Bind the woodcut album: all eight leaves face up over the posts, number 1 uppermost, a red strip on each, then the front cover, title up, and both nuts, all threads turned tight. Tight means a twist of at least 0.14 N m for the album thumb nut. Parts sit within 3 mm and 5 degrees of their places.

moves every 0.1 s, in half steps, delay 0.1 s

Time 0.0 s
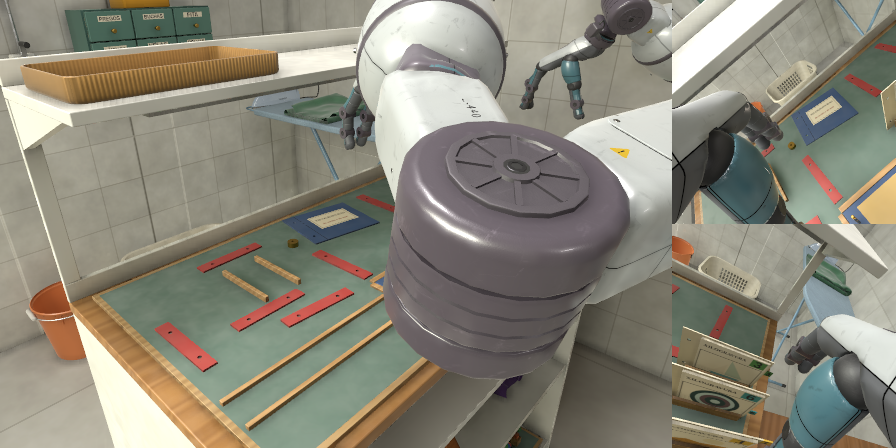C525 R634567545501600500446501584119t521486652i530630654m506630655e752560531 L520559447501600500553499416119t521513652i530370654m506370654e521534313

hold
R500498497500498500500 L500504500
R500494494500494500500 L500512500
R501486492500486500500 L500522500
R501478486500478500500 L500528500e503506492
R501472480500470500500 L500528500e503528500
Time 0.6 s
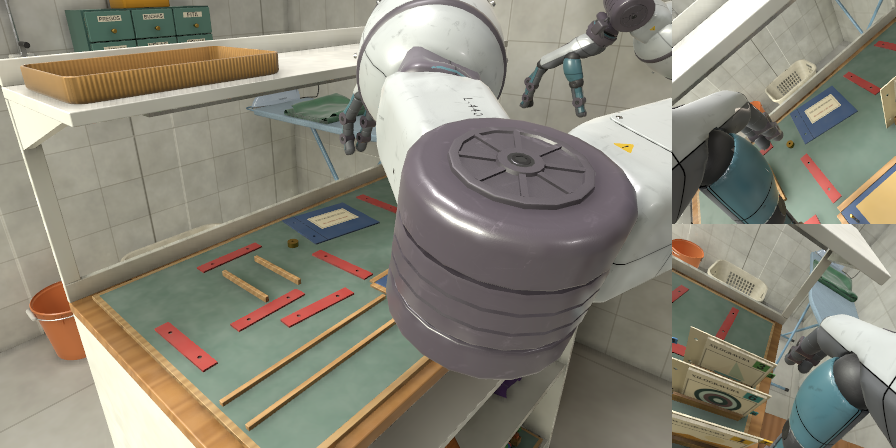C525 R634565544501600500440501580119t521486652i530630654m506630655e753560531 L520562446501600500553499416119t521513652i530370654m506370654e521534312

R502468477500466500500 L500526500e504540505
R503464476500464500500 L500514500e503530503
R503468476498464501500
R504474478498462501500
R503472482498462501500
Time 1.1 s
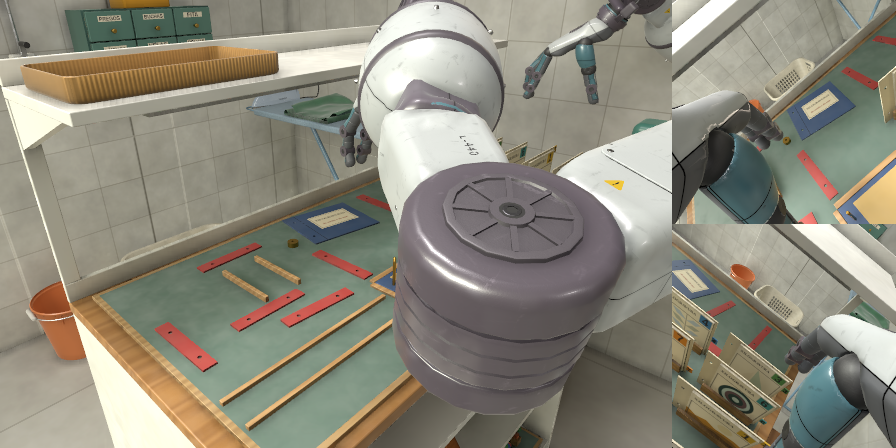C525 R635556538501600500418500557119t521486652i530630654m506630655e756556532 L520567446501600500553499416119t521513652i530370654m506370654e522540313

R502488487498462501500
R498504494498464501500
R494522505500468500500
R492536512500472500500
R493540514500480500500
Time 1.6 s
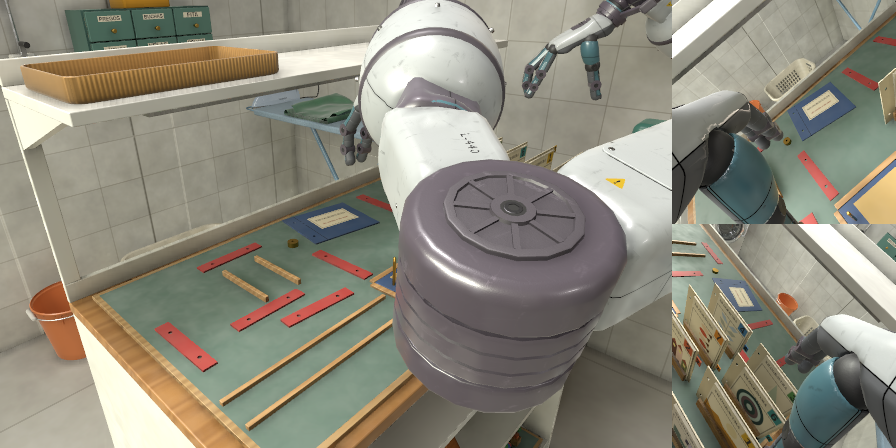C525 R634557536500600501404500528119t521486652i530630654m506630655e759556531 L520567446501600500554499416119t521513652i530370654m506370654e522540313

R496532514498488501500
R497520508500494500500
R500508503500498500500
hold
hold
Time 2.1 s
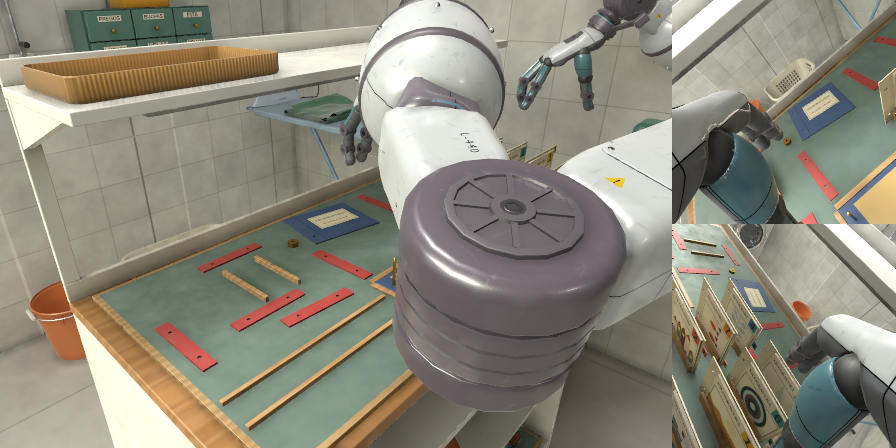C525 R633563538500600500402500519119t521486652i530630654m506630655e760560529 L520567446501600500553499416119t521513652i530370654m506370654e522540313

hold
B500501500
B499503500
B499505499
B498508498
B497512498
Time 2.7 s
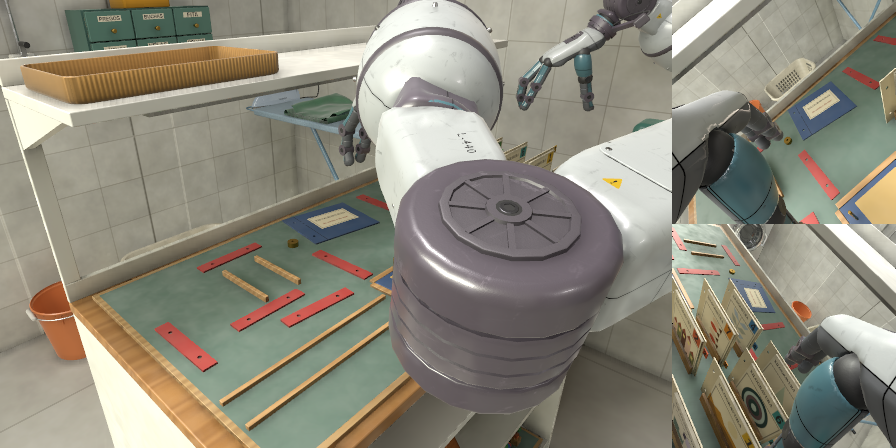C525 R633563537500600500402500520119t521486652i530630654m506630655e759560528 L520566446501600500553499415119t521513652i530370654m506370654e521540312

B496515498
B496517497
B495520496
B495522496
B494524496
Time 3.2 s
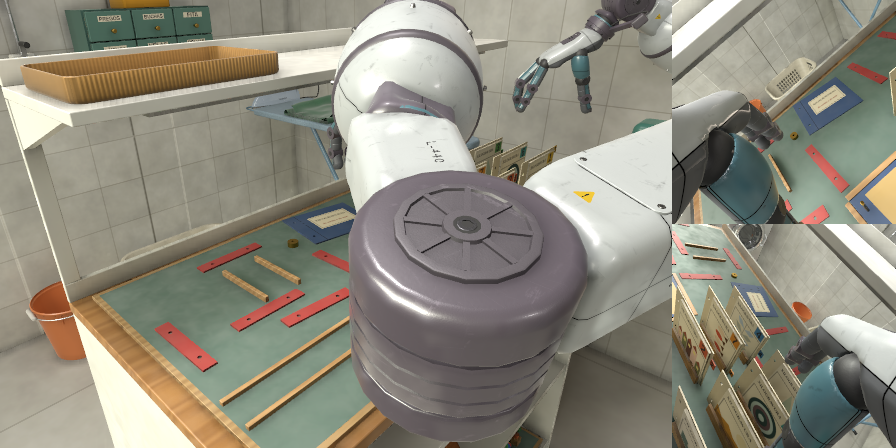C525 R628563530500600500402500521119t521486652i530630654m506630655e754560519 L513566440501600500552499415119t521513652i530370654m506370654e513540306

B494527496
B493529495
B493531494
B492533494
B492535494
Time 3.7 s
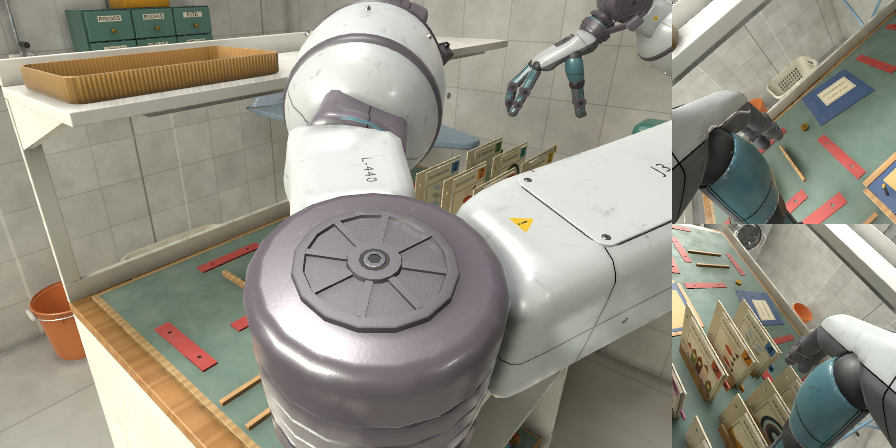C525 R619563520500600500403500523119t521486652i530630654m506630655e745560507 L503566432501600500551499414119t521513652i530370654m506370654e500540298

B491536494
B491537494
B491538493
B491539493
B490540493
